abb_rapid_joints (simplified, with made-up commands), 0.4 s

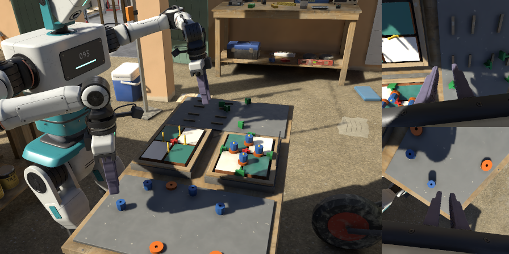R joints 94 57 -86 96 -87 97 2, 477 -321 127, 0 0 -100, 60 -80 0, 18. L joints 105 52 -99 107 91 -86 68, 485 250 131, 17 3 -99, -24 97 -1, 32. Torso joints 368. Camera 969 -827 659, -40 78 -48, 90 44 -4
T_ROB_R: MoveAbsJ [94.1,57.4,-86.0,95.7,-86.9,97.4,1.8], v10, fine, tool0;
T_ROB_R: g_MoveTo 18.0;
T_ROB_L: MoveAbsJ [105.2,51.9,-99.4,106.7,90.8,-85.8,68.4], v10, fine, tool0;
T_ROB_L: g_MoveTo 31.8;
Set_torso [367.6];

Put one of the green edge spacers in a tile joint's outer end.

T_ROB_R: MoveAbsJ [94.2,57.3,-86.0,95.7,-86.9,97.4,1.9], v10, fine, tool0;
T_ROB_L: MoveAbsJ [103.0,58.1,-100.7,90.9,94.4,-88.4,50.0], v300, fine, tool0;
